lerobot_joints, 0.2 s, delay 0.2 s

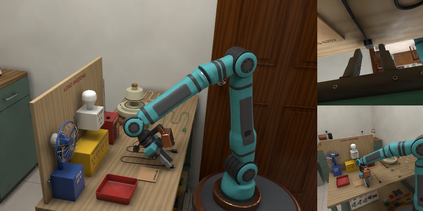R joints -33 5 116 22 100 -153, 400 321 27, -72 -2 -69, 3 -100 0, 36. Camera 241 1446 792, 17 -90 -40, -98 -20 3
{"j1.pos": -33.1, "j2.pos": 5.3, "j3.pos": 115.6, "j4.pos": 22.4, "j5.pos": 99.7, "j6.pos": -152.8, "grip.pos": 33}

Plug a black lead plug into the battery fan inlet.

{"j1.pos": -33.1, "j2.pos": 5.7, "j3.pos": 116.3, "j4.pos": 22.3, "j5.pos": 98.6, "j6.pos": -153.3, "grip.pos": 33}
